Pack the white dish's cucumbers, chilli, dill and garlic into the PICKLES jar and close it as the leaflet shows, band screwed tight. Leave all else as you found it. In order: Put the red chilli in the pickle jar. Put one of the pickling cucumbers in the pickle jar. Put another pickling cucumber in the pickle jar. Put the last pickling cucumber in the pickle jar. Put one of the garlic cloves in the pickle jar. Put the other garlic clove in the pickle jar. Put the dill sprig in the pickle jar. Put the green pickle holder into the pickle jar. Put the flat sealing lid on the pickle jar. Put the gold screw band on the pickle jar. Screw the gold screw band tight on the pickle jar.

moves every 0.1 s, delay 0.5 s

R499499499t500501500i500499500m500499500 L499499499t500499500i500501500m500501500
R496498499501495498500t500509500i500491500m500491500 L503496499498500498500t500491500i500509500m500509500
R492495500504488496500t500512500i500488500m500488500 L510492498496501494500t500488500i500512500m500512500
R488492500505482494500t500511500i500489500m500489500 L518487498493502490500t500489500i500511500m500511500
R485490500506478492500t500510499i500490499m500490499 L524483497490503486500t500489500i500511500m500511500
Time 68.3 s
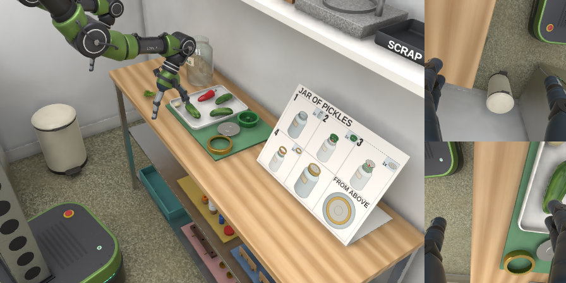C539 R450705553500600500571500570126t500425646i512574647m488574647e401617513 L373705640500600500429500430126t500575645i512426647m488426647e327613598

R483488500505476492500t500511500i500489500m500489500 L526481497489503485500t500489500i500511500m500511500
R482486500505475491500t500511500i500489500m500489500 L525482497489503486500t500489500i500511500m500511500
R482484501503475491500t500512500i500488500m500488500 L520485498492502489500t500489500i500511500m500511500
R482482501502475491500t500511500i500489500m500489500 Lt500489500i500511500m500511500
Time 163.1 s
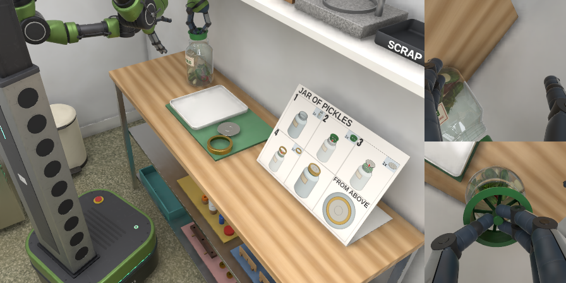C539 R474672644500600500406500535002t500490644i512509646m488510646e427622569 L436688670556569546516436576126t500575646i512426647m488426647e328642587

hold
R500500498
R500502498
R501505498
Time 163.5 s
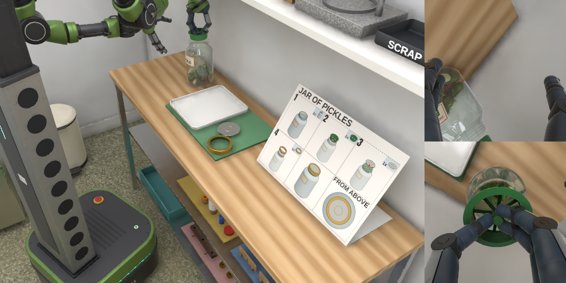C539 R474672644500600500406500535002t500490644i512509646m488510646e427622569 L436688670556569546516436575126t500575646i512426647m488426647e328642587

R500509498
R500512498
R499514498
R499514499
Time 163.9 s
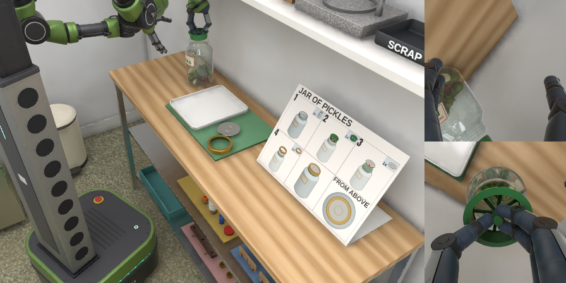C539 R474672644500600500406500535002t500490644i512509646m488510646e427622569 L436688670556569546516436575126t500575646i512426647m488426647e328642587

R499515499
R499512499
R500510499
Rt500504499i500497499m500497499
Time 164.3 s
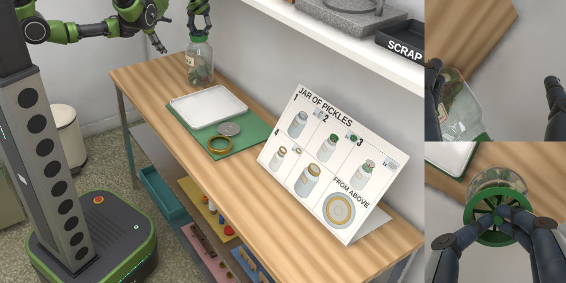C539 R475675644500600500406500535002t500490644i512509646m488510646e427623569 L436688670556569546516436575126t500575646i512426647m488426647e328642587

Rt500498500i500502500m500502500
Rt500494501i500506500m500505500
Rt500493501i500506500m500506500
Ri500506501m500506501
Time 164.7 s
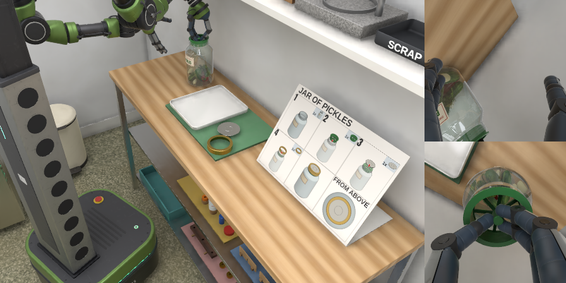C539 R475680644500600500406500535002t500490644i512509646m488510646e427623569 L436688670556569546516436575126t500575646i512426647m488426647e328642587

Ri500505501
R499500499i500505501m500505501
hold
Rt500496501
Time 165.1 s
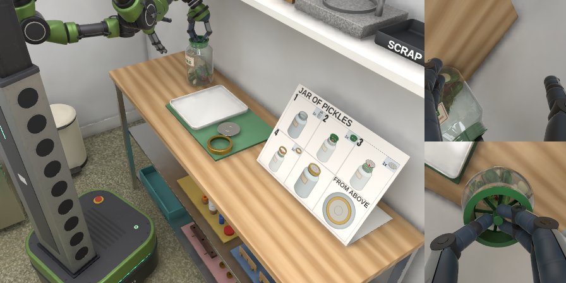C539 R475681644500600500406500535004t500489645i512510646m488511646e427623569 L435688670556569546516436575126t500575646i512426647m488426647e328642588

Ri500504501
Rt500495501m500504501
hold
Rt500495501
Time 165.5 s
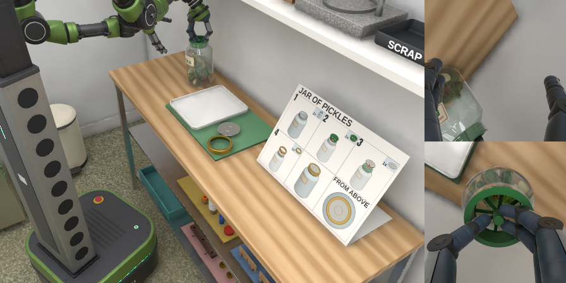C539 R475681644500600500406500535012t500485645i512514646m488514646e427623569 L436688670556569546516436575126t500575646i512426647m488426647e328642587

Rt500495501
Rt500495501i500505501
hold
Rt500494501
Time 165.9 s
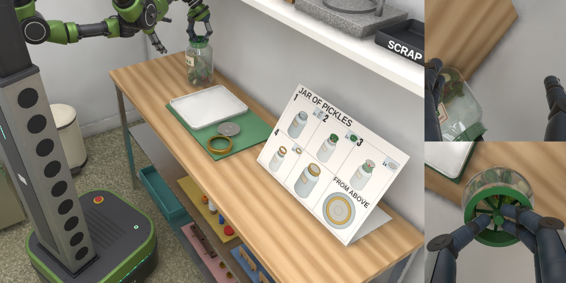C539 R475681644500600500406500535013t500485645i512515646m488515646e427623569 L435688670556569546516436575126t500575646i512426647m488426647e328642588

R499495499t500494502m500504501
R499485499
R500476496499500497500i500503501
R500470493497499491500t500501500i500499500m500499500
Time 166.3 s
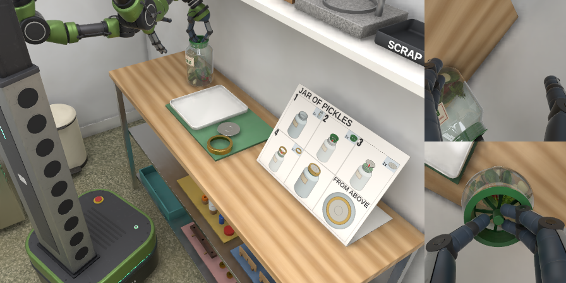C539 R475681644500600500406500535013t500484645i512515646m488515646e427623569 L435688670556569546516436575126t500575646i512426647m488426647e328642588

R503472478496498486500t500499499i500502500m500502500
R507479460495497482500t500484501i500517502m500517502
R513488443495496483500t500468500i500532500m500533500
R517498432495496487500t500466499i500534499m500534499
